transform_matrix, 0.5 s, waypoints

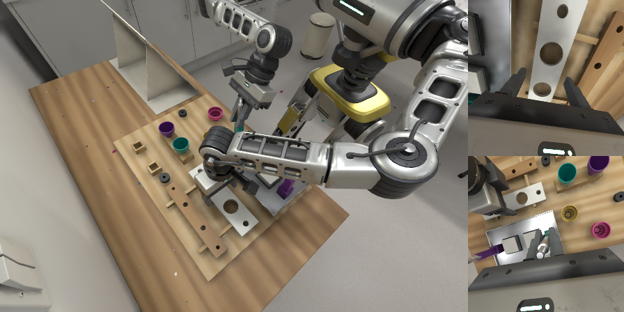R 415 21 954, 42 6 -91, 14 -99 0, 14. L 526 144 846, 0 0 -100, 98 21 0, 76. Base. Camera 627 380 1398, -28 -49 -83, -89 46 3
right matrix: 0.898 0.139 0.418 0.415 0.125 -0.990 0.061 0.021 0.422 -0.003 -0.906 0.954; gripper: 0.014
left matrix: -0.213 0.977 -0.001 0.526 0.977 0.213 -0.003 0.144 -0.002 -0.001 -1.000 0.846; gripper: 0.076
base: 0.000 0.000 0.000

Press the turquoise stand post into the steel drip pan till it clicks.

right matrix: 0.899 0.141 0.415 0.416 0.128 -0.990 0.057 0.021 0.419 0.002 -0.908 0.937; gripper: 0.000
left matrix: -0.215 0.977 -0.002 0.526 0.977 0.215 0.002 0.145 0.003 -0.002 -1.000 0.845
base: 0.000 0.000 -0.001
